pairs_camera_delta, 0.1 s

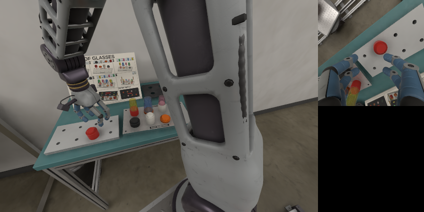R -267 52 490, 1 77 64, -95 -19 24, 59, tips 19 -38 147, 18 37 147, -18 37 146, -18 -37 147. Base. Camera 467, 0 -77 -64

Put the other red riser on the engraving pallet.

position x=-34 y=+21 z=+2 rotation rx=-0.1 ry=-0.2 rz=+0.3 grip=+1 thumb thumb_x=+0 thumb_y=+0 thumb_z=+0 index index_x=+0 index_y=+1 index_z=+0 middle middle_x=+0 middle_y=+0 middle_z=+0 ring ring_x=+0 ring_y=-1 ring_z=+0 | base forward=+0 left=+0 turn_left=+0.0
